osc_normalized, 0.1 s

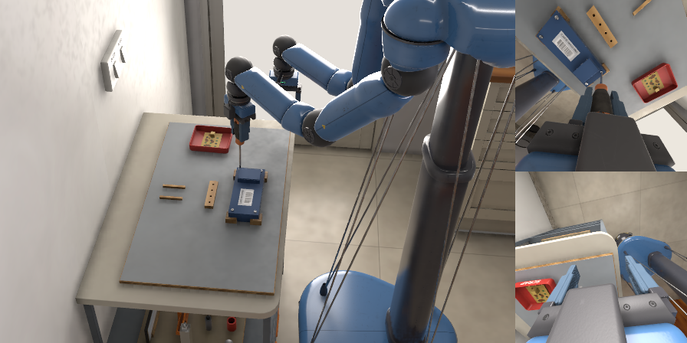R 312 -453 101, 0 0 -100, -100 8 0, 86. L 445 -188 192, 0 0 -100, 58 -81 0, 33. Base. Camera 376 1392 1468, 1 -74 -67, -100 -1 0

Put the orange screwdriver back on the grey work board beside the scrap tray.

[0.000, 0.000, 0.000, 0.000, 0.000, 0.000, -0.84, 0.009, 0.001, 0.056, -0.013, 0.000, -0.040, 1.00, 0.000, 0.000, 0.000]
